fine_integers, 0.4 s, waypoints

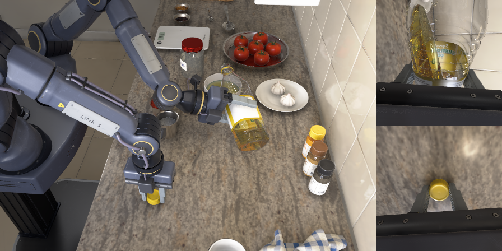R 468 -271 14, 0 0 -100, 100 -7 0, 35. L 694 -41 102, 94 11 -31, 32 -14 94, 72. Camera 613 -746 746, -8 70 -71, 100 9 -2
46849,-27103,1369,22989,21397,-29,3530,69414,-4115,10209,15291,14343,12278,7229

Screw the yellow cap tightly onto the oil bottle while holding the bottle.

47198,-26428,10328,20004,24214,37,4,64814,-6880,13656,18435,10748,14614,6723
